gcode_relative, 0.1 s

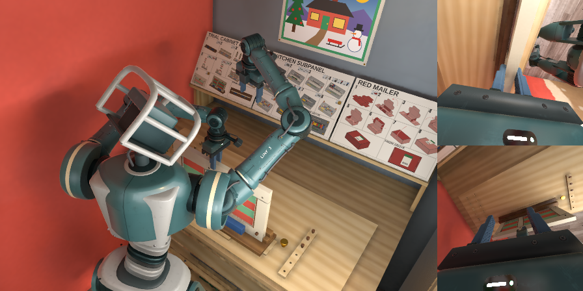R 483 -221 524, 23 -1 -97, -54 -83 -12, 69. L 335 -134 284, 0 0 -100, -92 40 0, 20. Base. Camera -657 -390 1154, 77 19 -61, 26 -96 3

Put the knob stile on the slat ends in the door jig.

T2 G91 G1 X-0.3 Y-0.3 Z-2.4 A0.0 B0.0 C0.0 S0.0
